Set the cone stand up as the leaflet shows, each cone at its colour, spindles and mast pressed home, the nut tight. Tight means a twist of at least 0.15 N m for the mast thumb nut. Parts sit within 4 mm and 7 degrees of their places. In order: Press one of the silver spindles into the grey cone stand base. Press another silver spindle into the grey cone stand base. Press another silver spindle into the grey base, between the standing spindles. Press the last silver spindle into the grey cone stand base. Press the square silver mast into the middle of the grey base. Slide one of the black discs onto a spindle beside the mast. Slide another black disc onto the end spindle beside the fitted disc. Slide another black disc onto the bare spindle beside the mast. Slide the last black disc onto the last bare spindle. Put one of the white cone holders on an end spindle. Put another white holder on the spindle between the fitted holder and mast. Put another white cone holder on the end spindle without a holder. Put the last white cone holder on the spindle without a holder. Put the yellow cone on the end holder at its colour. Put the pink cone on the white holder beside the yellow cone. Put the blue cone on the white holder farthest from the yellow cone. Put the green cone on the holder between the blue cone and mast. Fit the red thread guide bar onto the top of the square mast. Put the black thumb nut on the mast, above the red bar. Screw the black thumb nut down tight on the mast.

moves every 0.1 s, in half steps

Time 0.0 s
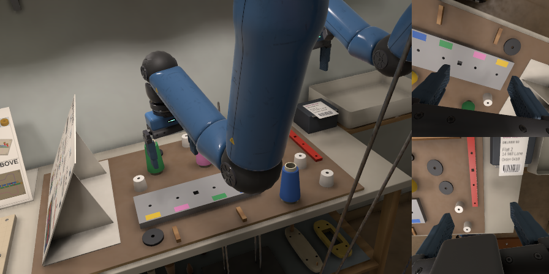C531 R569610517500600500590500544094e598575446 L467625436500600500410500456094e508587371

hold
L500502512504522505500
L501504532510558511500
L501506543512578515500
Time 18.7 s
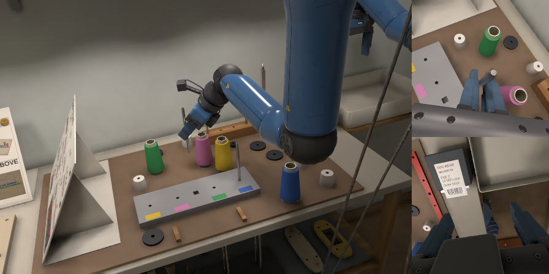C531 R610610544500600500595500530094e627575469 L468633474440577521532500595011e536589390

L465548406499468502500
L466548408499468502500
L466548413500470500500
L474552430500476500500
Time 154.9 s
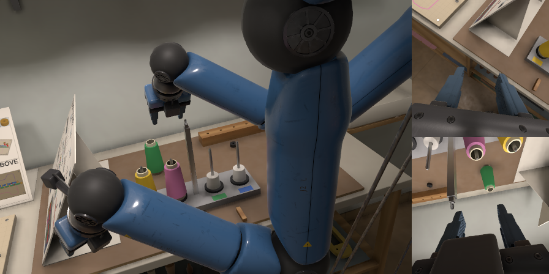C531 R464602453480579558405499468054e547591412 L427625373457579545572500569052e523617348

R544468497501496498500
R565502496501494498500
R582526497500490500500
R592540495500490500516
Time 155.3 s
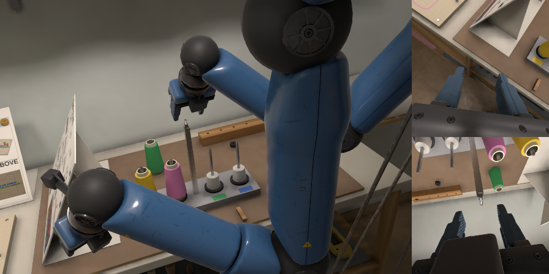C531 R479603452476579557407499463054e557599412 L427625373457579545572500569052e523617348

R593550493500490500500
R592554495501490498500
R591556496501490498500
R589558495500490500500
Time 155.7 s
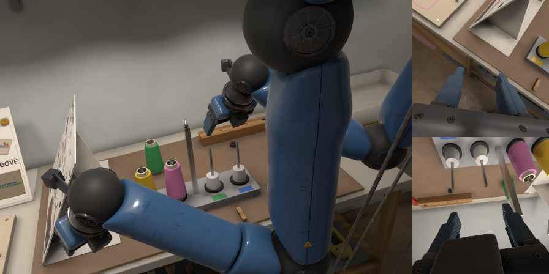C531 R499615451472579555411499455070e579611410 L427625373457579545572500569052e523617348

R587560494500490500500
R587558494500490500500
R587558494500490500500
R587558494501490498500
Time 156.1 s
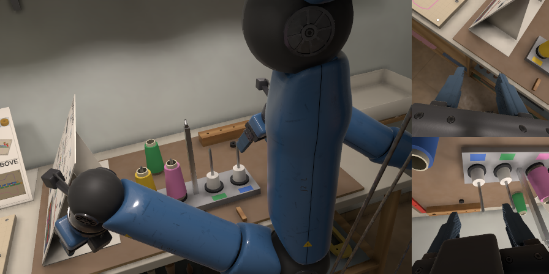C531 R519628449467578553415499448070e605617407 L427625373457579545572500569052e523617348

R587558494500490497500
R585554494500490500500
R573548495500492500500
R559538497500494500500
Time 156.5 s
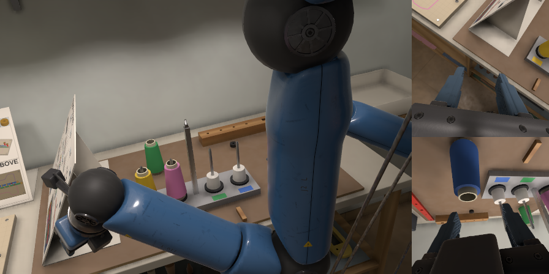C531 R536639448464579550418500442070e630615402 L428624373457579545572500569052e523617348

R534522496500496500500
R511508499
hold
hold
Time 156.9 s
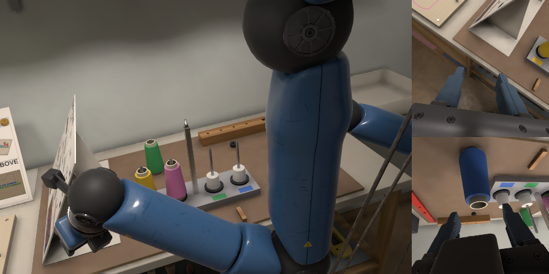C531 R539641448463579550419500441070e636613400 L427625373457579545572500569052e523617348

hold
hold
R499516502
R496534505
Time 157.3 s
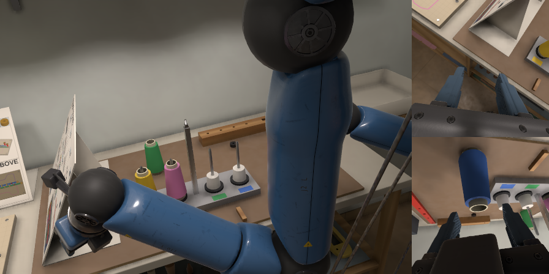C531 R539643448464579550419500441070e636613400 L427624373457579545572500569052e523617348

R499544504
R499548502
R500550500
R501546498500500500460
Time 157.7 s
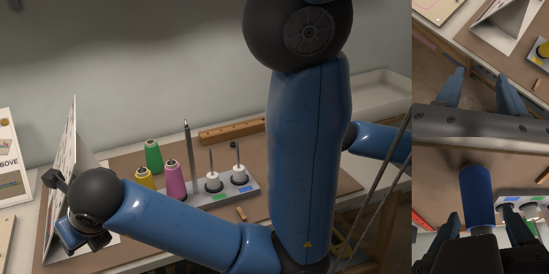C531 R538654449464579550419500441070e637613400 L427625373457579545572500569052e523617348

R501532498500500500460
R501518498500500500460
hold
R500500500500500500460
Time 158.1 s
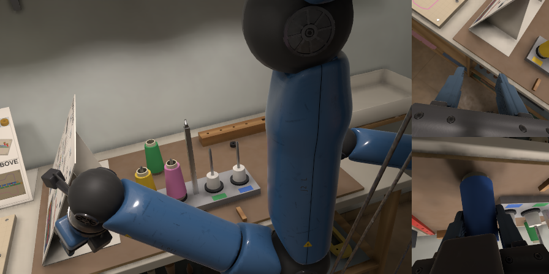C531 R539658448464579550419500441049e637613400 L427625373457579545572500569052e523617348

R500500500500500500490
R500500500500500500490
R500500500500500500490
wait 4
R495464503
R488428506
R473410514
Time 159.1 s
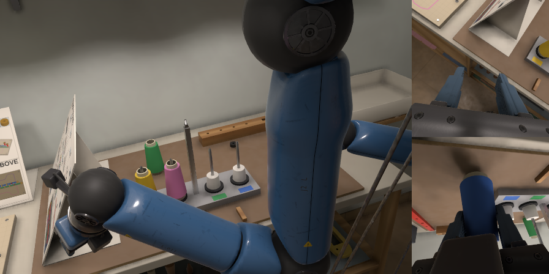C531 R537650449464579550419500441049e636613400 L427624373457579545572500569052e523617348

R456406526500498500500
R444408532
R440412533
R440414533
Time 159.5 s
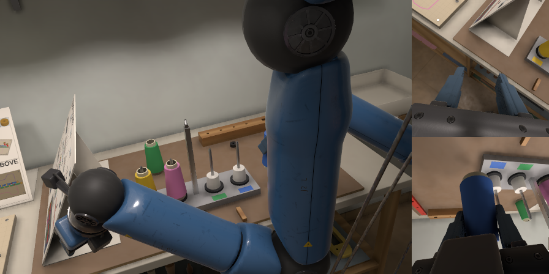C531 R528632454463579549420500441049e617617404 L427624373457579545572500569052e523617348

R438414535500498500500
R435428535
R434448534
R441480532502498501500
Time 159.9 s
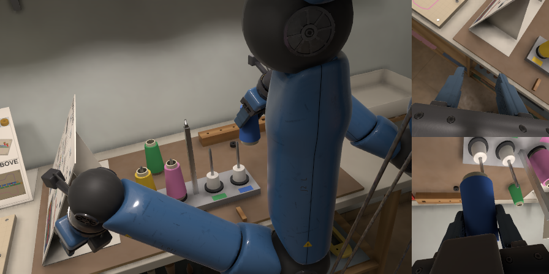C531 R512615463463579549420500440049e595615412 L427625373457579545572500569052e523617348

R450506527
R473512514
R493504505
hold
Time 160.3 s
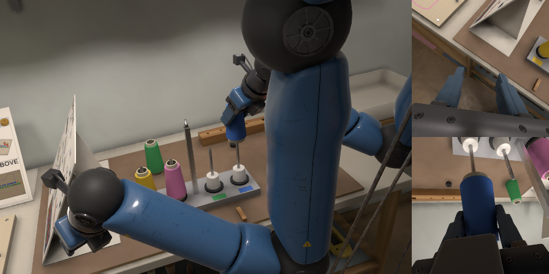C531 R505616467462579549421500439049e590614414 L427625374457579545572500569052e523617348

hold
hold
hold
R498500499
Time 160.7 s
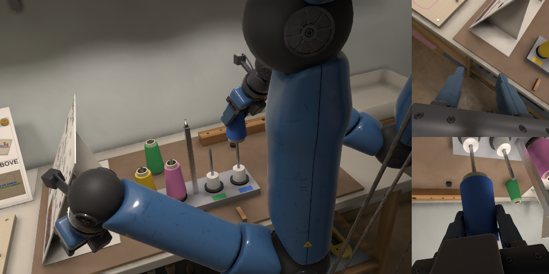C531 R505616467462579549421500439049e590614414 L427625373457579545572500569052e523617348

hold
hold
hold
R500506500
R502512501
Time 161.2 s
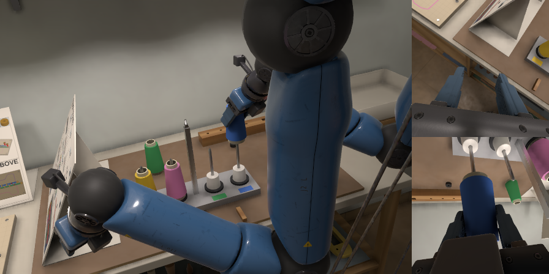C531 R505617467462579549421500439049e590614414 L427625373457579545572500569052e523617348

R502518501
R500528500
R501552498
R501574498
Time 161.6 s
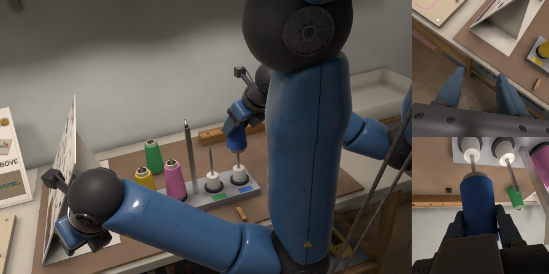C531 R505627467462579549421500439049e594615413 L427625373457579545572500569052e523617348

R501582498
R501584498
R501584498
R500580500500500500511
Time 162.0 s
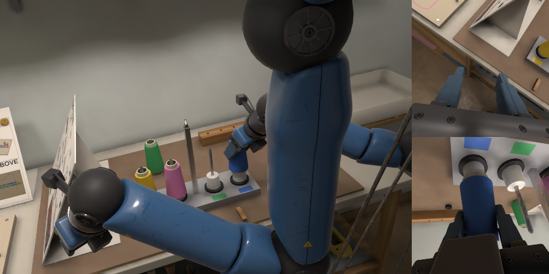C531 R505645467463579549421500439049e600616410 L427625373457579545572500569052e523617348

R501552498
R501520498
R500504500
hold
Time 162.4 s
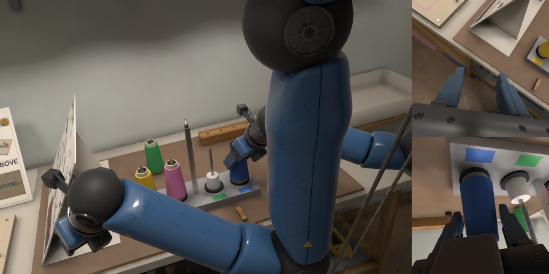C531 R505650467463579549421500439060e601616410 L427625373457579545572500569052e523617348

hold
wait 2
R503470497
R507440495
R511424493
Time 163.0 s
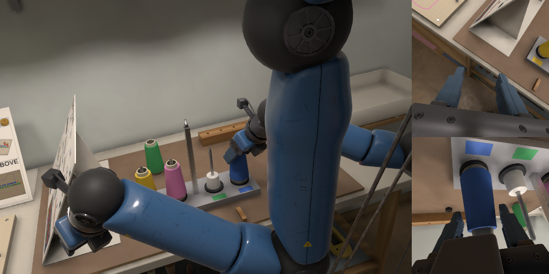C531 R506644466462579549421500439060e601616410 L427625373457579545572500569052e523617348

R516426490
R523448485500498500500
R533478478
R546510468
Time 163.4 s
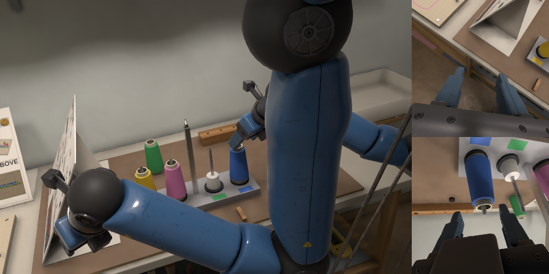C531 R510633464462579549421500438060e603616409 L427625373457579545572500569052e523617348

R558534460500498500500
R565548458
R564554459500498500500
R555550464
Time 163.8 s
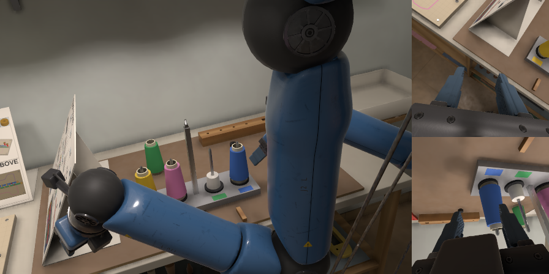C531 R524642454461579548422500437060e621616403 L427624373457579545572500569052e523617348

R540538473
R521522484
R507508495
hold
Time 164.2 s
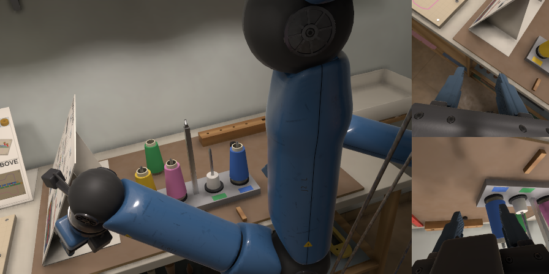C531 R530648450461578548422500437060e629615401 L427624373457579545572500569052e523617348

hold
B500499500
B501491500
B502478501
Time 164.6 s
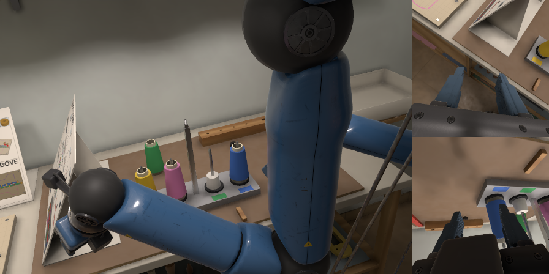C531 R531648451461579548422500437060e630615402 L428625374457579545572500569052e524617349

B503464501
B503457501
B503455501
B503461501
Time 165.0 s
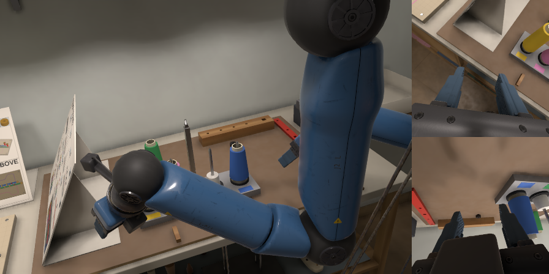C531 R543648460461579548422500437060e644615413 L440625383457579545572500569052e538617360

B502473500
B501489500
hold
hold
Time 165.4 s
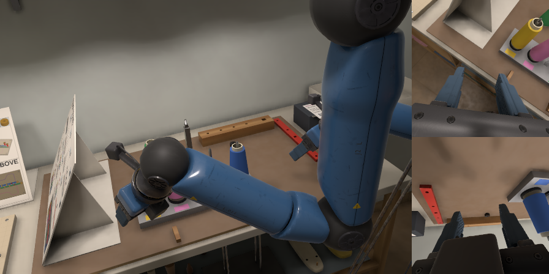C531 R551648466461579548422500437060e650615417 L449624389457579544572501569052e544617364

hold
hold
hold
hold
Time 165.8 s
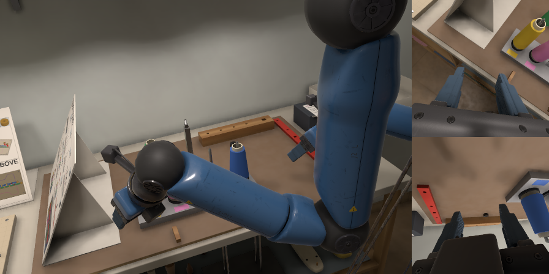C531 R550648466461579548422500437060e649615417 L448624389457579544572500569052e543617364

hold
hold
hold
L499502533500506500500
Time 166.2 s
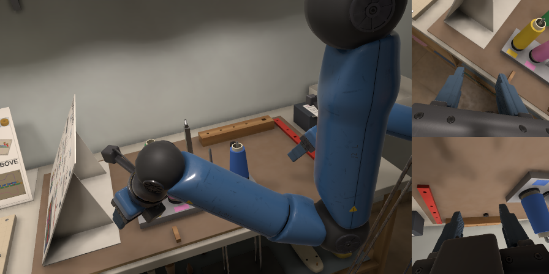C531 R550648465461579548422500437060e650615417 L448625388457579545572500569052e543617364

L497504570500512500500
L494506590500516500500
L492508599500518500500
L491510603500518500500
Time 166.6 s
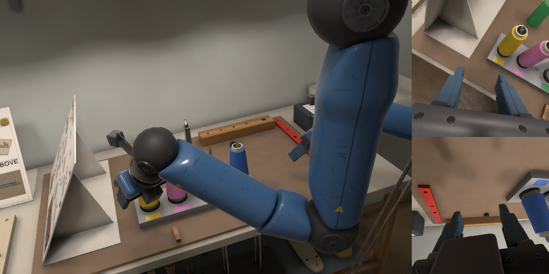C531 R551648466461579548422500437060e650615417 L447626404462579548578500562052e538617364

L489508605500518500518
L491508603500518500500
L492508605502518501500
L492508605503518500500
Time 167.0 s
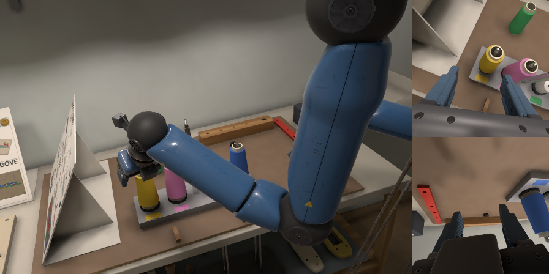C531 R550648465461579548422500437060e649615417 L445628427468579552586501551068e529616369

L492508605501520498500
L492510602500520500500
L491514603502518501500
L492518602502518501500
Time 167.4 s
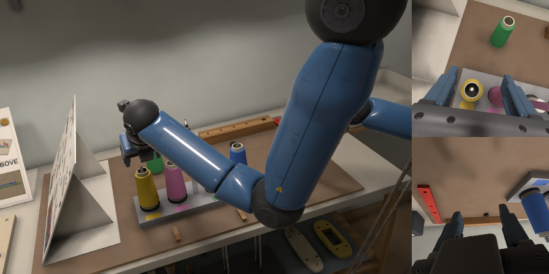C531 R550648466461579548422500437060e650615417 L443631450477579557593500538070e519613378

L493520600500518500500
L492520602500518500500
L490522600502518501500
L490522600502518501500
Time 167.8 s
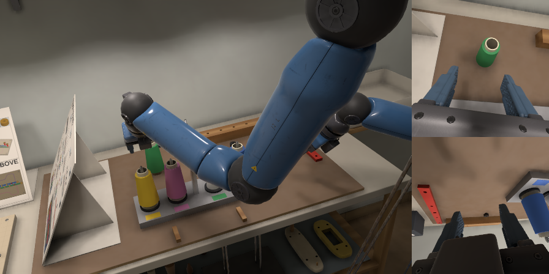C531 R550648466461579548422500437060e650615417 L441636475486579560597500523070e509607390

L491520596500518500500
L493518585500514500500
L495514566502512501500
L497506536
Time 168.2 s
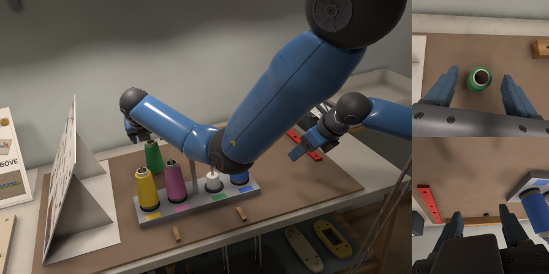C531 R550648466461579548422500437060e650615417 L440641494493579561599500511070e501598402

hold
L498498499500500500500
hold
hold
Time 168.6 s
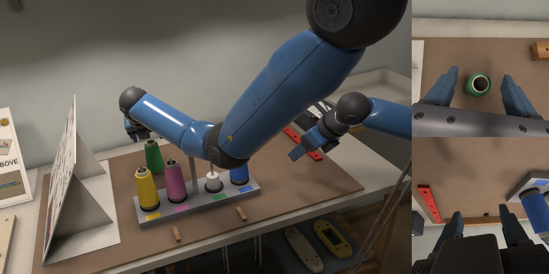C531 R550648465461579548422500437060e650615417 L439640495493579561599500510070e500597403

L502520504
L503538505
L505546504
L502548501
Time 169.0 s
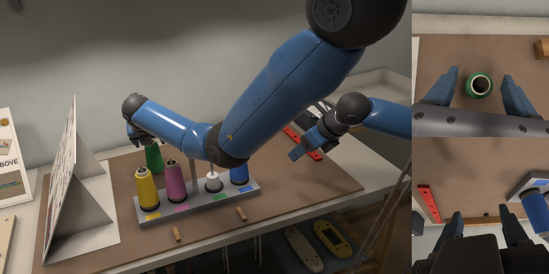C531 R550648466461579548422500437060e650615417 L440647496493579561599500510070e500597404

L500550500
L498546499500500500460
L500532497500500500460
L500516500500500500460
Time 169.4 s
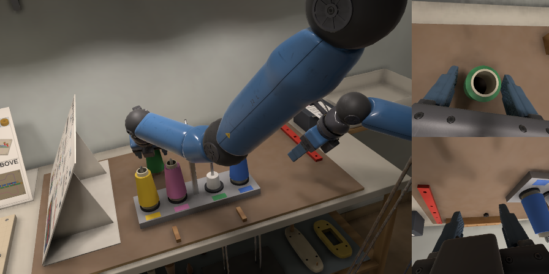C531 R550648466461579548422500437060e650615417 L440657496494579561599500510070e500596405

L500506500
L500500500500500500460
L501500498500498500460
L500498500500498500490
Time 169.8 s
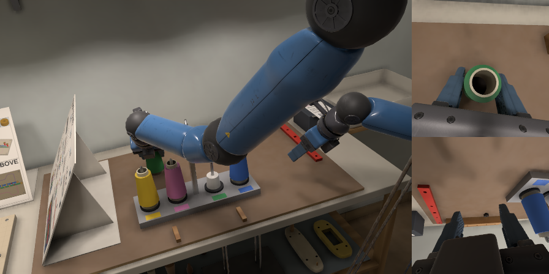C531 R550648466461579548422500437060e650615417 L440658496493579561599500511049e499596405

L500498500500500500490
L500498500500500500490
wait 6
L506464499
L513430500
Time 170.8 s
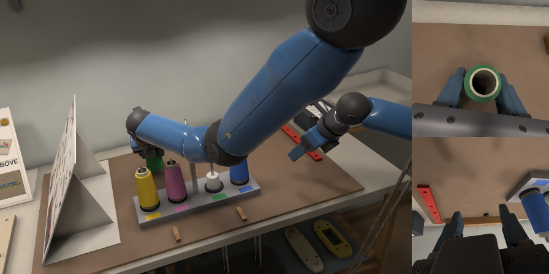C531 R550648466461579548422500437060e650615417 L440655496493579561599500511049e500597404

L534418499
L558418498
L575422494
L581428489
